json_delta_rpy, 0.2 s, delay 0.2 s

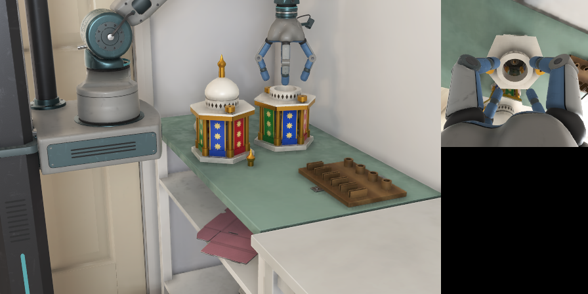R 584 151 959, 0 0 -100, -45 -89 0, 84, tips 0 -51 158, 52 0 157, 0 52 158, -52 0 157. Base. Camera -173 -1286 1304, 34 88 -33, 93 -37 -1

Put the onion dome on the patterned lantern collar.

{"arm": {"position": {"x": -26.1, "y": 26.6, "z": 6.6}, "rotation": {"roll": 0.0, "pitch": -0.1, "yaw": 3.3}, "grip": 0.32, "thumb": {"thumb_x": 0.0, "thumb_y": 6.6, "thumb_z": 0.0}, "index": {"index_x": -6.1, "index_y": 0.0, "index_z": 0.1}, "middle": {"middle_x": 0.0, "middle_y": -6.6, "middle_z": 0.1}, "ring": {"ring_x": 6.1, "ring_y": 0.0, "ring_z": 0.0}}}
